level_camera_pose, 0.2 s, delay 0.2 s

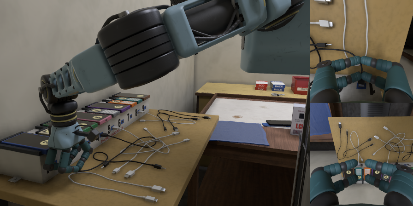R 84 74 1024, -6 100 3, -36 0 -93, 12, tips 19 -14 109, 19 14 109, -19 15 109, -19 -14 109. L -212 329 601, 3 100 5, -39 6 -92, 0, tips 19 5 109, 19 -7 110, -19 -7 107, -19 7 108. Base. Camera 1199, 0 24 97, 100 1 0
R521518506494600503464500407012t500500500i500500500m500500500r500500500 L447582400503600505461506408000t500500500i500500500m500500500r500500500 B500500500

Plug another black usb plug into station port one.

R521518506494600502464500407013 L445581402513598512464516408000t500498499i500503498m500501500r500499500
